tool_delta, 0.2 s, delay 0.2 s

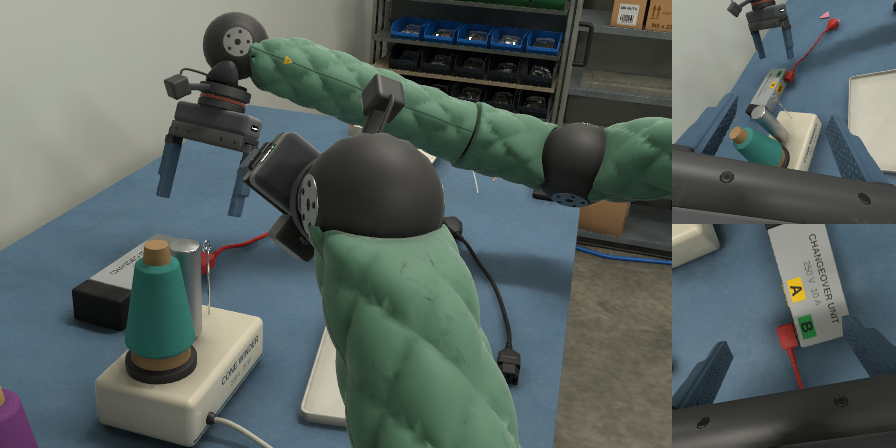R -163 408 992, -19 91 -36, -90 -2 44, 104. L -25 263 643, -27 37 89, 78 62 -2, 84. Camera 529, 2 40 91, 100 -5 0

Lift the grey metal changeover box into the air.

R524544530506487492500 L508502522497496508500
